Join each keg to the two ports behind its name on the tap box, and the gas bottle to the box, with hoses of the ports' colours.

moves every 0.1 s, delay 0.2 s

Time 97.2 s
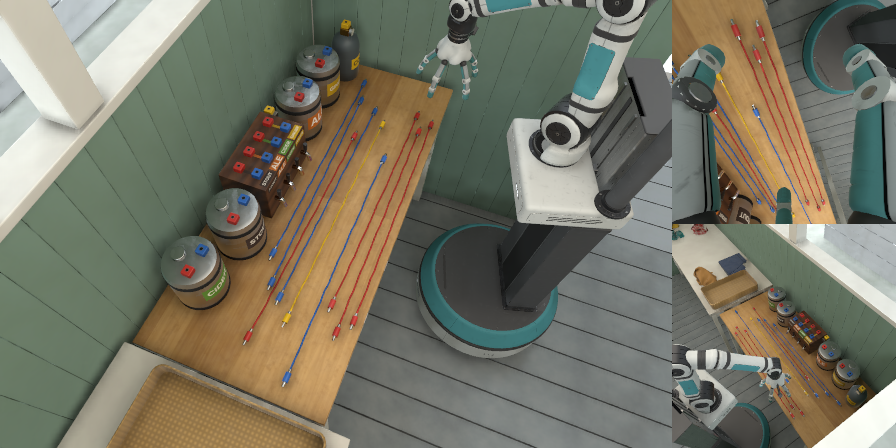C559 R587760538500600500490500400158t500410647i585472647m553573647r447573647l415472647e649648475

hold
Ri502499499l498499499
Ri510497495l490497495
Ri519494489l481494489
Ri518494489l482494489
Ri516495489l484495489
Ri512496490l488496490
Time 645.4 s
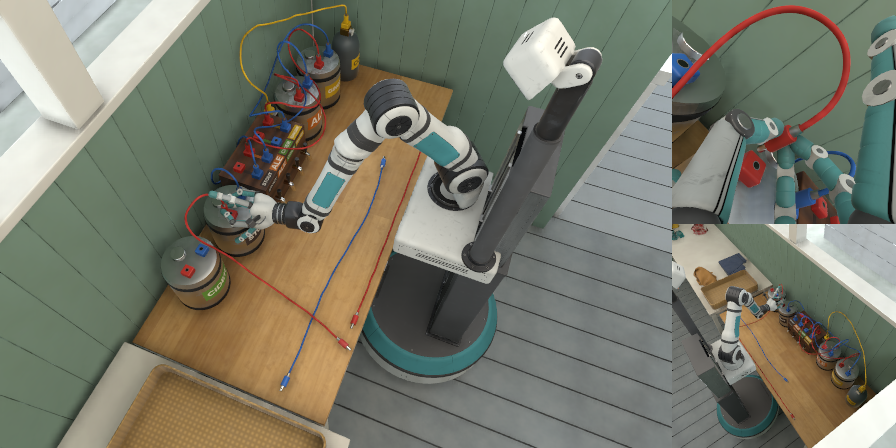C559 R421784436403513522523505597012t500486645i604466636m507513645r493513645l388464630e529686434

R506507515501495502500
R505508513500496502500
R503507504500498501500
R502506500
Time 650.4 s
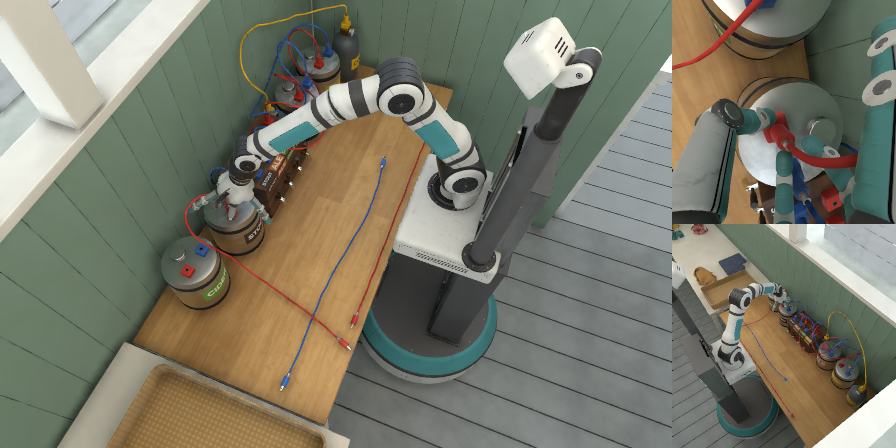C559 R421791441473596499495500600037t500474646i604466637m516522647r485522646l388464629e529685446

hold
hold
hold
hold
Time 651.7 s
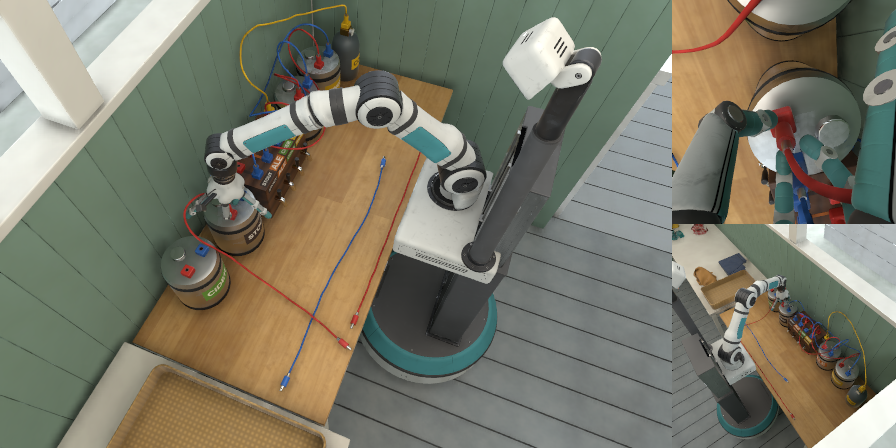C559 R421791441490599500495500600029t500478646i611464631m513518647r486519646l387464629e523691445

Rm497496500r503496500
Rt500505500m497495500r503496500
Rt500505500m497495500r503496500
Rt500505500m497495500r503496500
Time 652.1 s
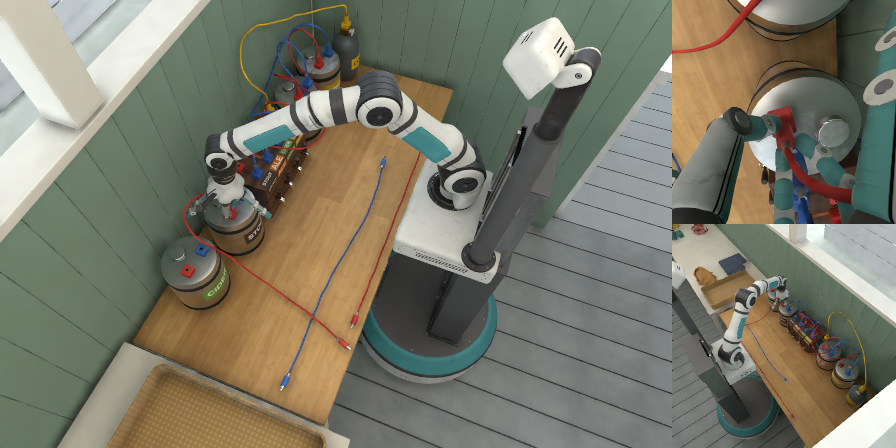C559 R421791441490599500495500600019t500483647i611464631m510514647r489515647l387464629e523691445

Rt500499500m499499499r503496500
Rr503495500
Rt500511494i501500499m493490494r505493495l501500501
R501500500t500525484i498500501m486481486r512484486l503501503
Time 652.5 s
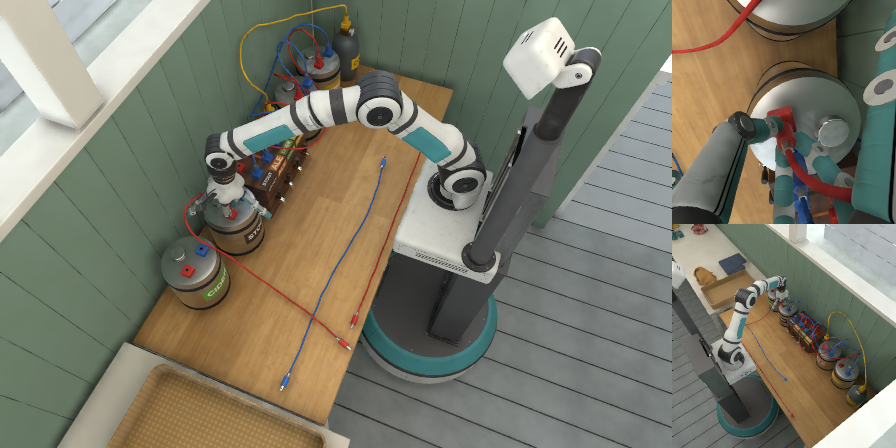C559 R421791441490599500495500600015t500484647i611464631m510513648r491512647l387464629e523691445

Rt500530480i495502505m483477482r515480482l506502506
Ri493502506l507502506
Ri494502505l507502506
Ri495501504l506502505
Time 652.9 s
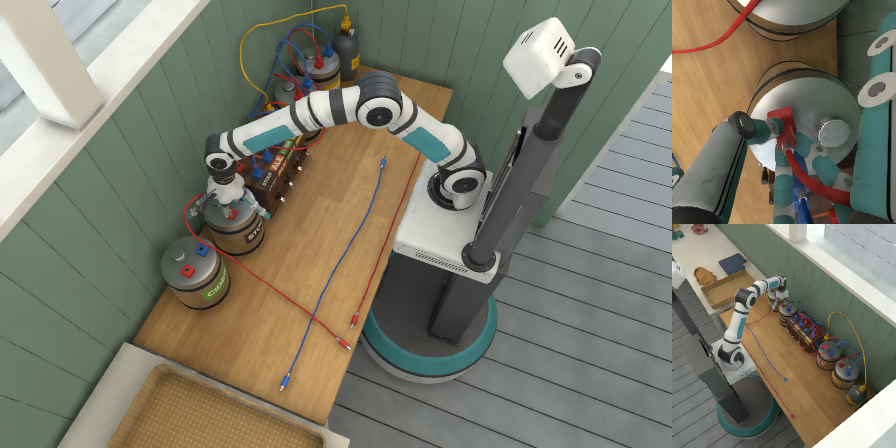C559 R421791440490599500495500600011t500486646i607465635m508512647r493510646l391465633e523691445

Ri496501503l506502505
hold
hold
hold
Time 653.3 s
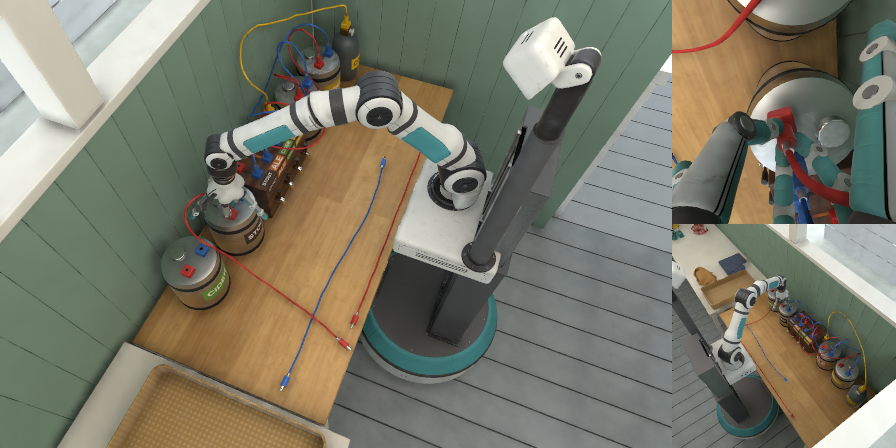C559 R421791440490599500495500600011t500486646i601467639m508512647r493510646l399467639e523691445

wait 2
Ri502499498l500500499
Ri499500500l503501501
Ri490503506l514504508
Ri479507511l522507510
Ri481506509l522507509
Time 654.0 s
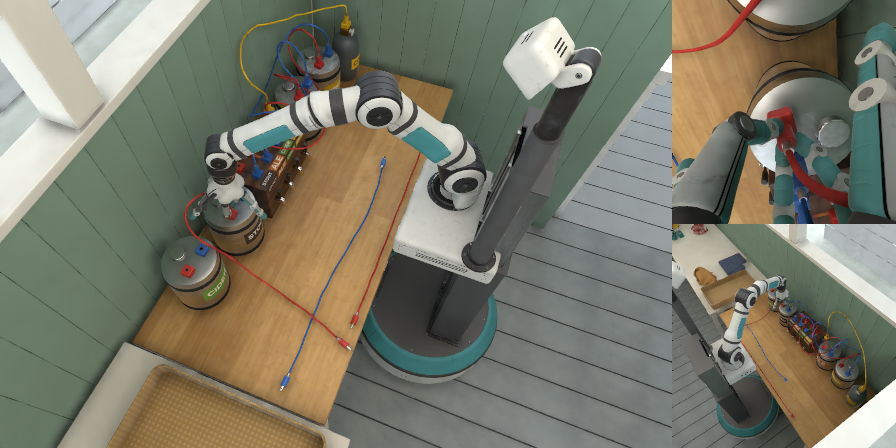C559 R421791440490599500495500600011t500486646i599468640m508512647r493510646l401468640e523691445

Rl522507508
Rl523507505
Rl520506503
hold
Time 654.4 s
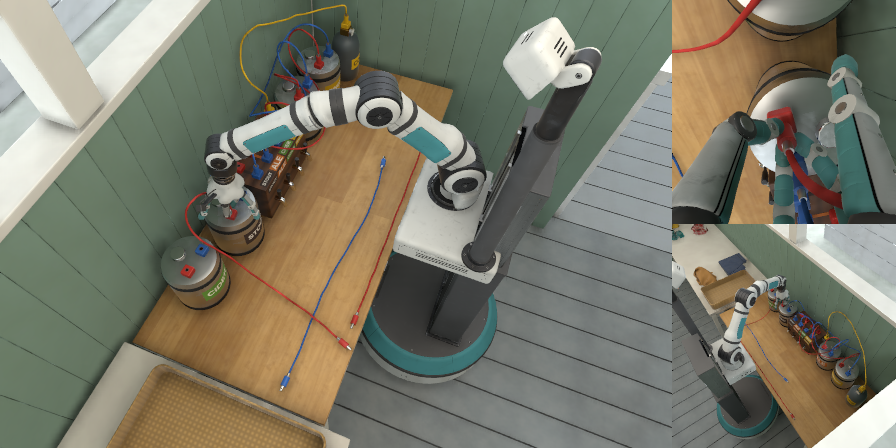C559 R421791440490599500495500600011t500486646i573476653m508512647r493510646l427476652e523691445

hold
Rt500521490i509497497m489484488r512484488l504501498
Rt500522489i503499499l510504499
Ri501500500r512484487l511504498
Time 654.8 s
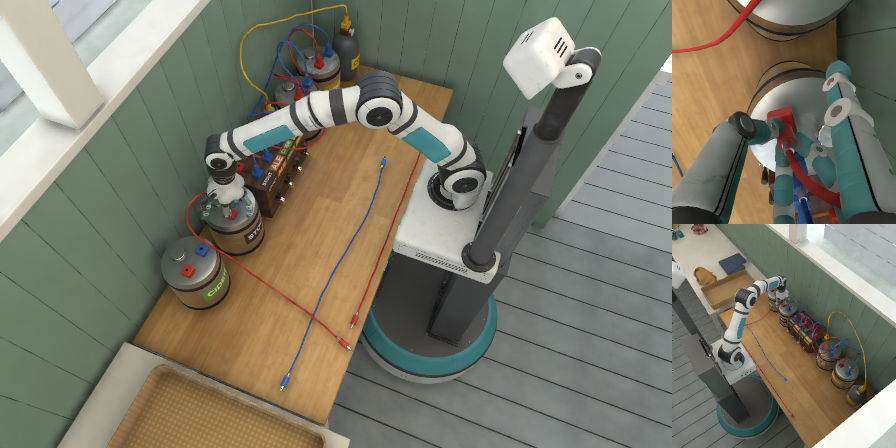C559 R421791440490599500495500600011t500486646i571477654m508512647r493510646l443481654e523691445

Ri496502501l512504498
Rt500522488i494502501l509503497
Rl508503497
Ri493502501l507502497
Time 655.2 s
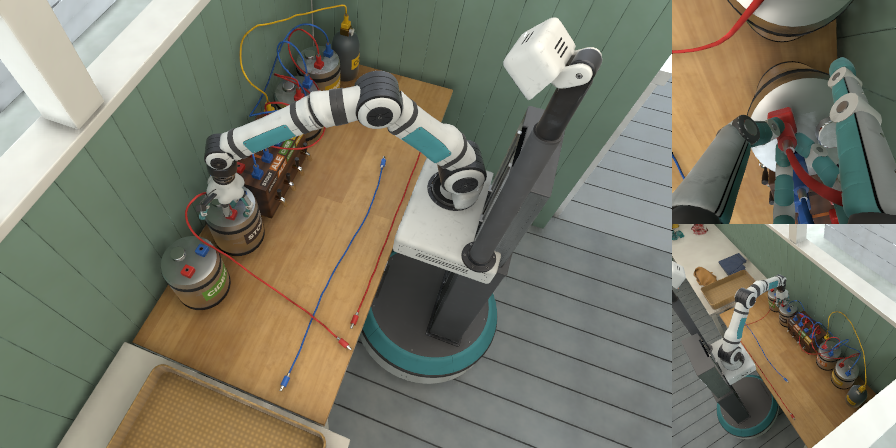C559 R421791440490599499495500600012t500487648i572476654m508513647r492511647l456486651e523691445

hold
hold
Rt500515491i543486478m494490494r506492494l438480492
Rt500527482i541487480m488481487r512483487l430477487
